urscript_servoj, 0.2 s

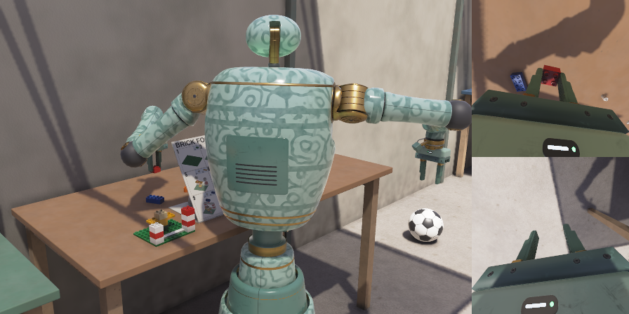R joints 67 80 -76 90 110 -88 -110, 420 -519 108, -1 0 -100, 56 83 0, 50. L joints -7 47 30 106 105 -139 -69, 315 541 103, 0 1 -100, 91 -42 -1, 31. Torso joints 318. Base. Camera -1414 -311 692, 92 27 -28, 28 -96 -1
servoj([1.1717, 1.3876, -1.3306, 1.5747, 1.9280, -1.5386, -1.9114]) # right
rq_move(140) # right
servoj([-0.1258, 0.8286, 0.5303, 1.8560, 1.8249, -2.4288, -1.2017]) # left
rq_move(184) # left
set_torso([0.318])
set_base([0.000, 0.000, 0.0000])

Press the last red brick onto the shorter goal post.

servoj([-0.1249, 0.8286, 0.5303, 1.8545, 1.8251, -2.4285, -1.2030]) # left
rq_move(205) # left
set_base([0.000, 0.000, 0.0009])
